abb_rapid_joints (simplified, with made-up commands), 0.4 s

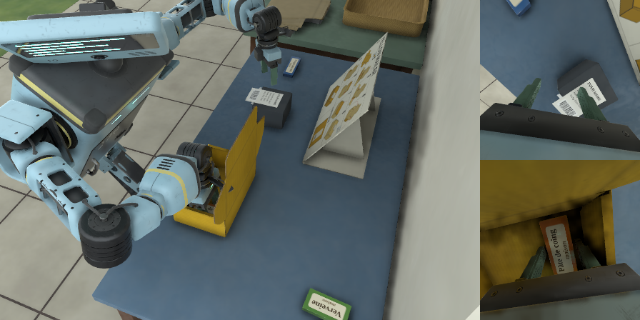R joints 125 26 -101 118 77 -80 89, 443 -66 801, 16 1 -99, 8 -100 0, 57. L joints 136 93 -95 121 -89 95 -106, 389 475 896, 7 3 -100, 72 -69 3, 72. Torso joints 324. Base. Camera 822 -661 1755, -30 62 -73, 90 43 -1
T_ROB_R: MoveAbsJ [124.6,25.9,-101.4,117.7,77.3,-79.8,89.2], v10, fine, tool0;
T_ROB_R: g_MoveTo 57.3;
T_ROB_L: MoveAbsJ [136.5,92.8,-94.9,120.6,-89.3,95.2,-106.2], v10, fine, tool0;
T_ROB_L: g_MoveTo 71.6;
Set_torso [324.3];
Set_base [0.0,0.0,0.0];

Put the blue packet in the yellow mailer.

T_ROB_R: MoveAbsJ [129.7,26.7,-95.7,120.2,85.0,-84.7,89.4], v200, fine, tool0;
T_ROB_L: MoveAbsJ [132.6,95.0,-93.1,104.8,-90.8,94.7,-101.1], v300, fine, tool0;
Set_base [0.1,0.0,0.0];
